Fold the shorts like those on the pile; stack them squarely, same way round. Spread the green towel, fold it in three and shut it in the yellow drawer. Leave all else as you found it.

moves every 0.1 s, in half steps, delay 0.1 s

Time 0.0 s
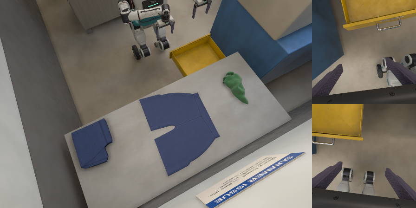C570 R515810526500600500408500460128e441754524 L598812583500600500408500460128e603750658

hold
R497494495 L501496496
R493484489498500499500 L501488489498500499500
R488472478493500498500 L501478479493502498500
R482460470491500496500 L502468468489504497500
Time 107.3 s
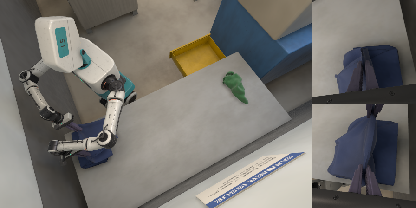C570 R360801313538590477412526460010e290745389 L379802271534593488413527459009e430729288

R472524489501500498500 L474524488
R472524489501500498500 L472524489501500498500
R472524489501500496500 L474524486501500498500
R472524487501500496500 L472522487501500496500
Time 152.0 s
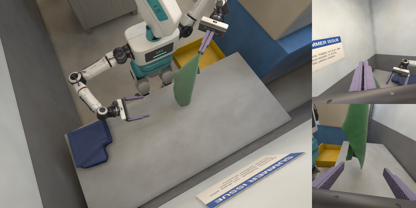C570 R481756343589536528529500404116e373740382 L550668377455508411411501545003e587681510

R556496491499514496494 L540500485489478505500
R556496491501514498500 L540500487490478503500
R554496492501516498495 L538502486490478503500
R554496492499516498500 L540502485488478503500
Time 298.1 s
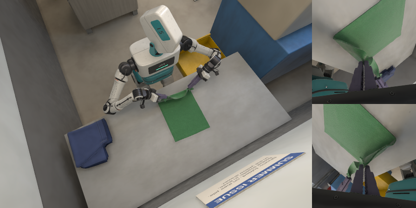C570 R514798375568571519438542566006e411799354 L558800394442570458513458410005e617805471

R508510483513526501500 L506510484508472508500e494508508
R507510481513526501500 L506510484508472508500
R507512481513524503500 L507510481509472510500
R508512483513524503500 L508512483511474510500
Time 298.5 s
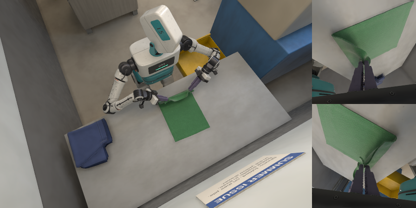C570 R516801371570570513451534581006e409800355 L560802390447570452535466413005e616807473

R508512483513524503500 L508512483511474510500
R506512482513524501500 L508510483508472508495
R507510481513524501500 L506510484508472508500
R508510483513524503500e513518503 L506512484509472510500
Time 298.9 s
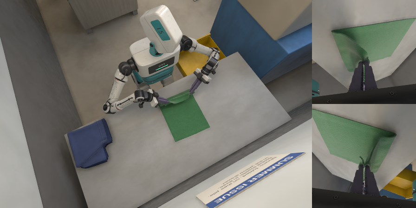C570 R517803367571570508466524591006e409801356 L561805386453570446555476420005e616807474

R508514483513524503500e550562518 L507514481509472510500
R507520481513524501500e594612543 L508518483509474510500
R507524480513526501500e605616561 L510522483507474511500
R506528478513526501500e589588563 L509526481507472512500e483524498
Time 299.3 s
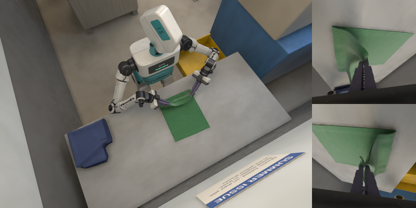C570 R519806363571570502483514597006e420814360 L563808382459570442571485431003e615808474

R507530480513526501500e568562558 L507526481507472511500e450566470
R497502497500502500500 L497494505497508497500e505490503
hold
hold
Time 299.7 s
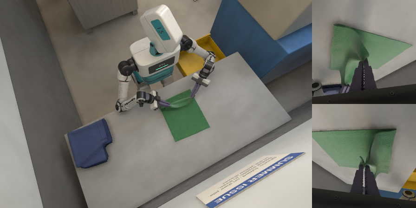C570 R520808361571570499490511599006e427821365 L564811380461570440579491439003e612812474

L498498499500500500500
hold
R498500499
hold
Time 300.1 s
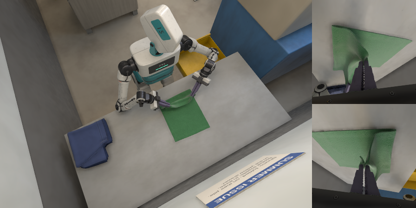C570 R520808361571570499490511599006e427821365 L564810381461570440577489437003e614809475

hold
hold
R498500501498498501500 L498500499499504498500
R498500501498494499500 L498498501499506496500
R498498501496490499500 L498498501497508497500
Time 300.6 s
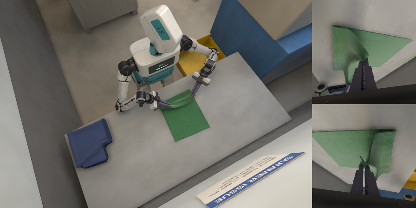C570 R519808361571570499490511599006e427821365 L564810381461570441576488436003e614809475

R499498502494488500500 L496496501497510495500
R499496504489486499500 L497496503496514493500
R499496504489484499500 L499496504494516491500
R497496505490482501500 L499496502494516491500
